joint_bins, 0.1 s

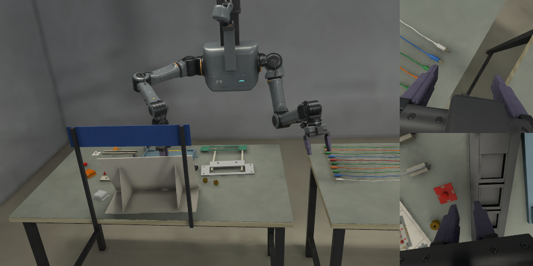R joints 86 50 -102 87 -75 -2 44, 516 -345 86, 0 0 -100, -99 13 0, 27. L joints 19 6 21 105 -6 -100 4, 554 434 150, 39 14 -91, 34 -94 0, 94. Torso joints 427. Base. Camera 2129 104 958, -90 -14 -40, -12 99 -7

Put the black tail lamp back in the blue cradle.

129 134 127 145 128 123 148 181 129 128 128 129 128 126 128 255 124 128 128 128
